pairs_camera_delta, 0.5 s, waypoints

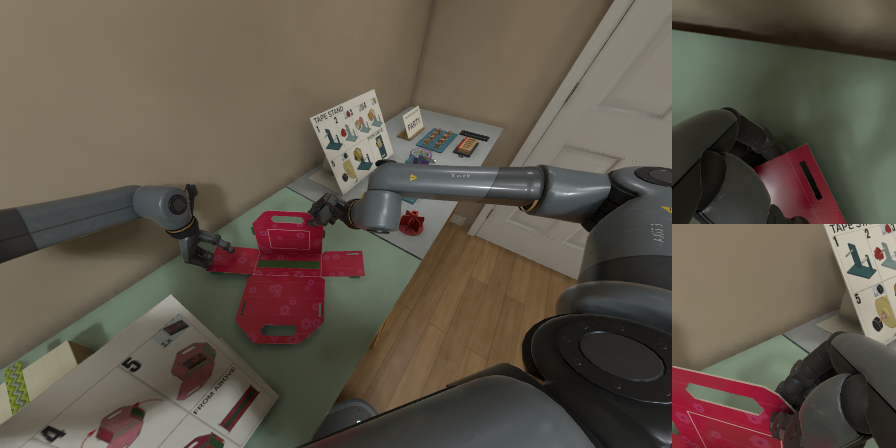R -64 -4 584, -69 51 52, -2 -72 69, 0, tips 18 46 120, 25 59 124, 6 59 123, -14 43 56. L -323 87 645, 63 43 65, 75 -57 -34, 34, tips 17 -22 123, 26 -72 125, 6 -72 125, -13 -40 67. Base. Head -16 46. Camera 565, 0 -69 -72

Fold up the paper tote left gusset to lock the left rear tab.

R: position x=-11 y=+4 z=+4 rotation rx=-0.2 ry=+4.0 rz=-4.0 thumb thumb_x=+1 thumb_y=+14 thumb_z=-6 index index_x=-1 index_y=-9 index_z=-4 middle middle_x=+0 middle_y=-7 middle_z=-3 ring ring_x=+0 ring_y=+0 ring_z=+0 | L: position x=+0 y=+0 z=+1 grip=-1 thumb thumb_x=+0 thumb_y=+0 thumb_z=+0 index index_x=+0 index_y=+0 index_z=+0 middle middle_x=+0 middle_y=+0 middle_z=+0 ring ring_x=+0 ring_y=+0 ring_z=+0 | base forward=+0 left=+0 turn_left=+0.0
